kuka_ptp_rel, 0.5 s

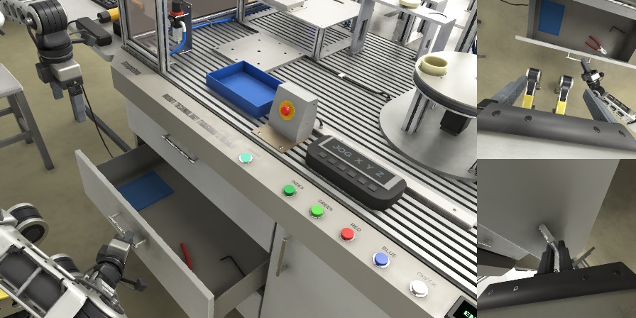R joints 45 67 -110 114 -86 -35 64, 361 -163 124, 71 64 -31, -40 0 -92, 10. L joints 119 14 -84 96 -61 99 -93, 341 -9 479, 0 0 -100, 0 -100 0, 110. Torso joints 62. Camera 66 -857 1032, 54 54 -65, 74 -67 6

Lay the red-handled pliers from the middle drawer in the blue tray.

R: PTP_REL {A1 -0.69, A2 2.42, A3 -0.59, A4 1.72, A5 -2.07, A6 -0.66, A7 0.69}
R: GRIP(29.7)
L: PTP_REL {A1 0.01, A2 0.03, A3 0.01, A4 0.06, A5 0.00, A6 -0.02, A7 0.03}
